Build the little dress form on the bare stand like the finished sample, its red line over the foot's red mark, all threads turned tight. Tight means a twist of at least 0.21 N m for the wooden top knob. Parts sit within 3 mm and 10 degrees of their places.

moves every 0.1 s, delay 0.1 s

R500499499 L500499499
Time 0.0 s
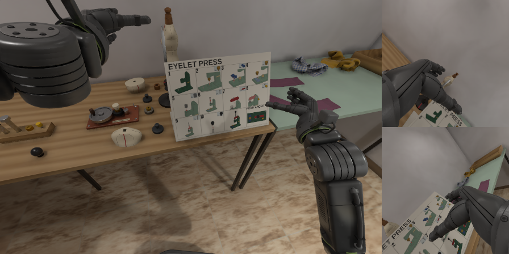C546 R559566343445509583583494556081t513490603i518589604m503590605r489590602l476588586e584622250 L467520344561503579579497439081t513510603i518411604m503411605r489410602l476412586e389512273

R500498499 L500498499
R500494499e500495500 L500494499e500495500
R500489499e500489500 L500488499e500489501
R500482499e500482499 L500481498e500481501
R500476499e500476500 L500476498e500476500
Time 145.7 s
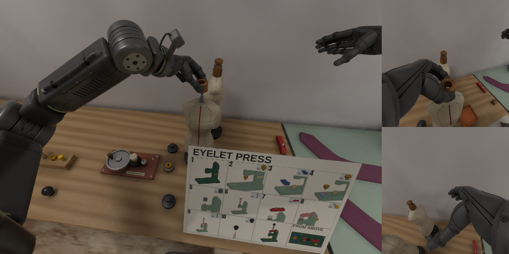C546 R581541355421559517521500598081t513478596i518601597m504602598r489602595l476598578e623549257 L504560349567574491486501401027t512485604i520445605m505445605r491464547l482465543e407562308

L500504499
L499506499
L499506499
L499506499
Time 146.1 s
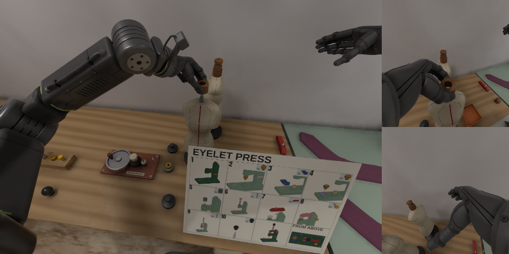C546 R581541355421559517521500598081t513478596i518601597m504602598r489602595l476598578e622549257 L505561350564577492486502401027t512485604i520445605m505445605r491464547l482465543e408561309

L499506499
L499506499
L499506499
L499506498
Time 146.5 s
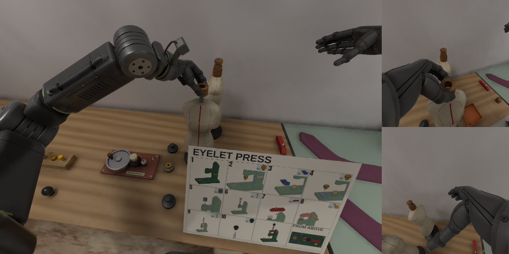C546 R581541355421559517521500598081t513478596i518601597m504602598r489602595l476598578e622549257 L505563350564577492486501401027t512485604i520445605m505445605r491464547l482465543e407563309

L499506498
L499506499
L499506499
L498506499
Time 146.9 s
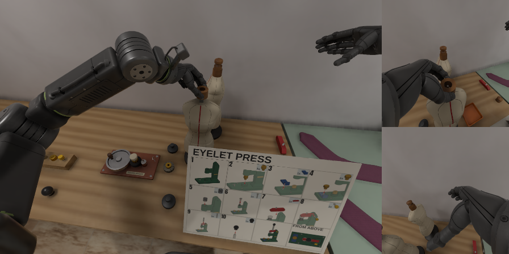C546 R581541355421559517521500598081t513478596i518601597m504602598r489602595l476598578e623549257 L505565350564577492486502401027t512485604i520445605m505445605r491464547l482465543e407564308

L498507499
L499507499
L499506499
L499506499
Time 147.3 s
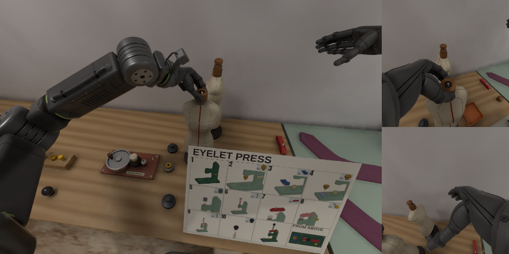C546 R581541355421559517521500598081t513478596i518601597m504602598r489602595l476598578e623549257 L504568350564577492486501401027t512485604i520445605m505445605r491464547l482465543e407565308

L499505499
L499504499
hold
Lt502483497i499507498
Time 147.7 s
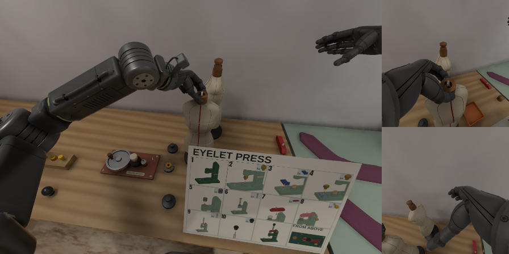C546 R581541355421559517521500598081t513478596i518601597m504602598r489602595l476598578e623549257 L505570350564577492486502401027t512485604i520445605m505445605r491464547l482465543e406566308

hold
hold
Lt501491499i500504500m500504499
Lt499500500i500501500m500501500
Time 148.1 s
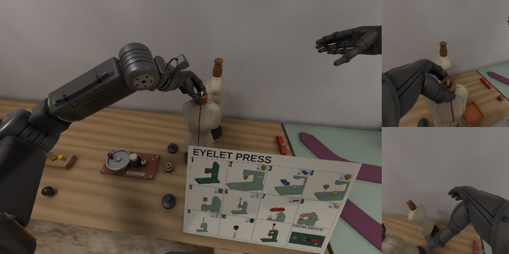C546 R581541355421559517521500598081t513478596i518601597m504602598r489602595l476598578e623549257 L505570350564577492486502401027t512484604i520445605m505445605r491464547l482465543e406566308

Lt500501500i500499500m500499500
Lt500501500m500498500
Lt500501500i500498500m500498500
Lt500502500i500497500m500497500
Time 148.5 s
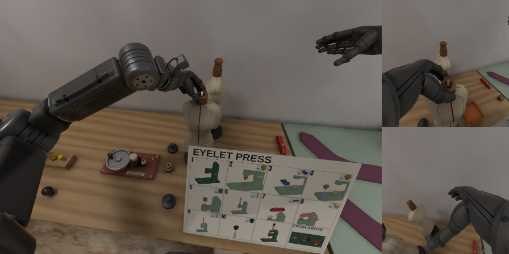C546 R581541355421559517521500598081t513478596i518601597m504602598r489602595l476598578e622549257 L505570350564577492486501401031t512487605i520444605m505443605r491464547l482465543e406566308

Lt500507500i500489500m500489500r500501503l500500501
Lt500509500i500485500m500486500l500502505
Lt500506500r500502506l500501503
Lt500502500r500501504
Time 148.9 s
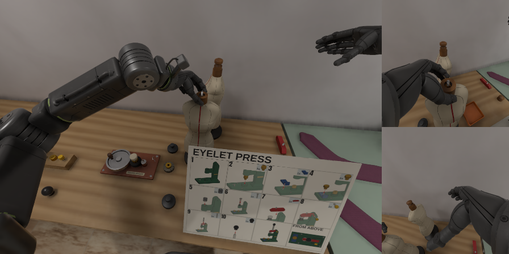C546 R581541355421559517521500598081t513478596i518601597m504602598r489602595l476598578e623549257 L505570350564577492486502401046t512492605i520434606m505433606r492465549l482466545e406566308

Lr500500502l501501502
Lr500500502l501501503
L495497499
L489492500r500500502
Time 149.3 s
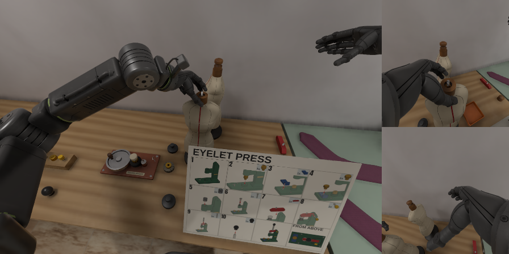C546 R581541355421559517521500598081t513478596i518601597m504602598r489602595l476598578e623549257 L505570350564577492486501401054t512494605i520428605m505428605r492466553l482467548e406566308

L479487501l500500501
L468485503r500500501
L457488505500500498500e470494480
L447495507499501495500
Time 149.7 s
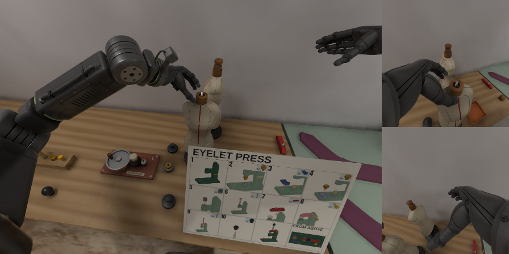C546 R581541355421559517521500598081t513478596i518601597m504602598r489602595l476598578e622549257 L497566351564577492486502401054t512494605i520428605m505428605r492466555l482467550e403565306

L440503508498501491500
L437511509498501488500
L438517509497501487500
L440523509497502486500
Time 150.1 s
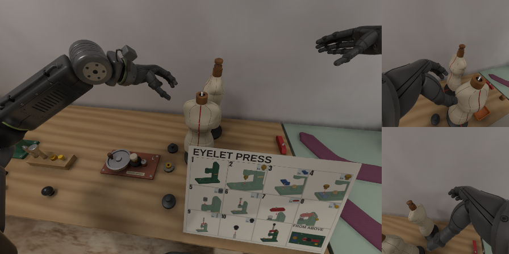C546 R581541355421559517521500598081t513478596i518601597m504602598r489602595l476598578e623549257 L479567354571570490485501401054t512494605i520428605m505428605r492466555l482467550e390566294

L445524508497502487500
L453523507498501489500
L465517505499500492500
L480511503499500495500
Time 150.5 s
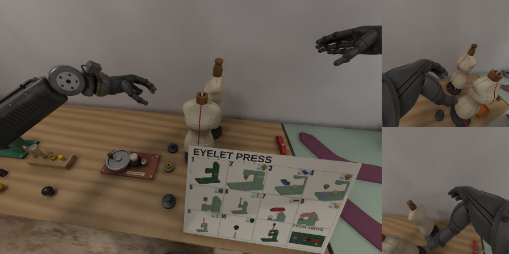C546 R581541355421559517521500598081t513478596i518601597m504602598r489602595l476598578e623549257 L462575356580558486483500401054t512494605i520428605m505428605r492466555l482467550e380570281

hold
hold
hold
hold
L500499498
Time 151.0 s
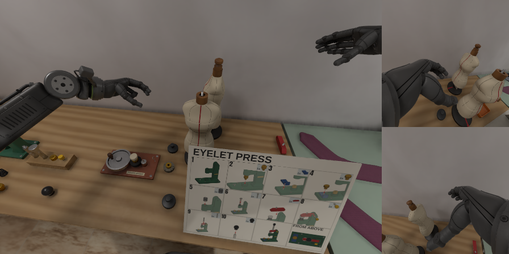C546 R581541355421559517521500598081t513478596i518601597m504602598r489602595l476598578e623549257 L459577357582556486483500401054t512494605i520428605m505428605r492466555l482467550e379571278

hold
R500495498e500494500 L500495499e500493501
R500488498e500487500 L500488499e500486501
R500479499e500479501 L500479499e500479501
R499472499e499474502 L500472498e501475501
R499467499e499471503 L500467498e501472502
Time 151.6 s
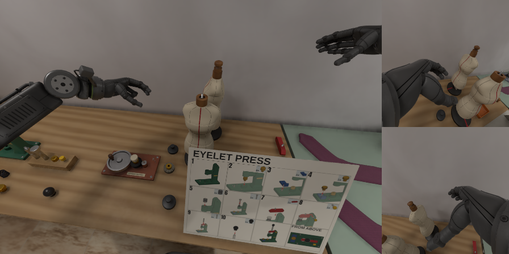C546 R581541355421559517521500598081t513478596i518601597m504602598r489602595l476598578e623549257 L459576357582556486483500401054t512494605i520428605m505428605r492466555l482467550e379570278

R499468499e499471503 L499468499e501472502
R500470499e499472502 L499471499e501473502
R500473499e500474502 L500473499e501475501
R500473498e500474501 L500473499e501474501
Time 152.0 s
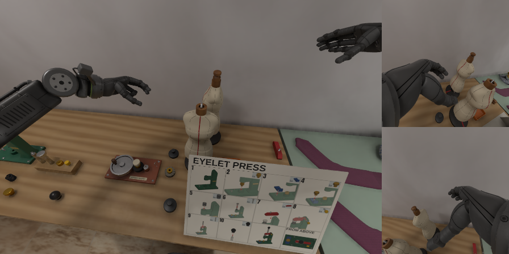C546 R581540355421559517521500598081t513478596i518601597m504602598r489602595l476598578e623548258 L459575357582556486483500401054t512494605i520428605m505428605r492466555l482467550e379570279

R499471498e500472501 L500471499e501472501
R499471498e500471501 L500471499e501471501
R500473499e500471500 L500473499e501472501
R500479499e500474499 L500479499e500475500
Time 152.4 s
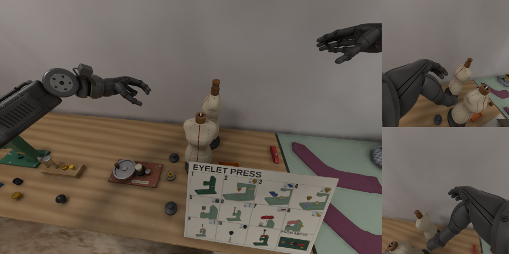C546 R581540355421559517521500598081t513478596i518601597m504602598r489602595l476598578e623549258 L459575357582556486483500401054t512494605i520428605m505428605r492466555l482467550e379570279

R500487499 L499487499
L499494498
hold
hold
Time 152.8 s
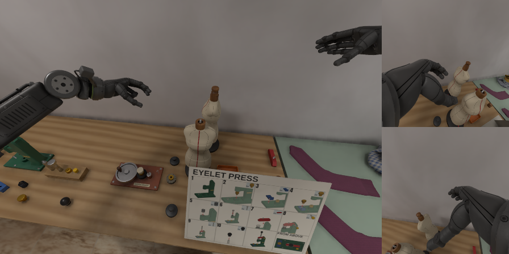C546 R581541355421559517521500598081t513478596i518601597m504602598r489602595l476598578e623549257 L459577357582556486483500401054t512494605i520428605m505428605r492466555l482467550e379570278

hold
B503498503
L500499499 B511491512
B520484521
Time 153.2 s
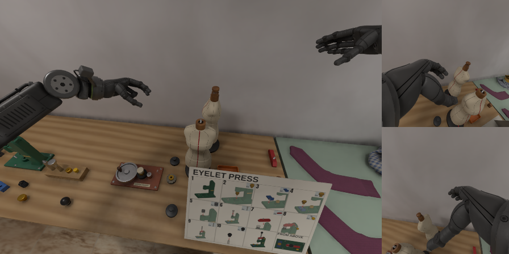C546 R581540355421559518521499598081t513478596i518601597m504602598r489602595l476598578e624549259 L459576357582556486483500401054t512494605i520428605m505428605r492466555l482467550e380570280

B523482524
B517488517
hold
hold
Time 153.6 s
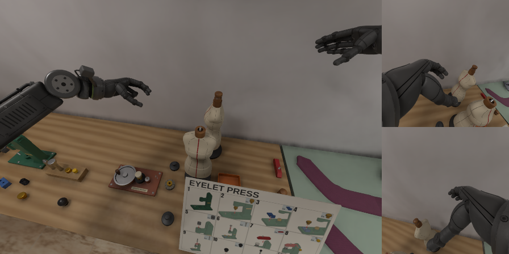C547 R581542355421559517521501598081t513478596i518601597m504602598r489602595l476598578e620548254 L458577357581556486483499401054t512494605i520428605m505428605r492466555l482467550e377570276

hold
hold
hold
hold
